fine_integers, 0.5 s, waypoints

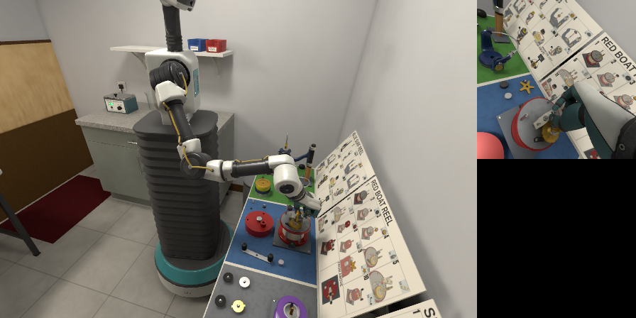R 534 -388 119, -2 5 -100, 94 34 0, 0, tips 15 36 124, 16 59 125, 6 44 72, -10 41 63, -22 39 58. Base. Camera 334 -1015 712, -6 86 -51, 100 8 2
53353,-38808,11930,-17829,-25357,-490,0,1512,3629,12447,1573,5853,12546,637,4357,7186,-985,4080,6337,-2173,3888,5750,0,0,0

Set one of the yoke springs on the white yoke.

53353,-38808,12130,-17989,-25280,-557,418,1511,3372,12448,1573,6100,12544,630,4332,7213,-992,3999,6416,-2151,3888,5743,-39,-22,-1
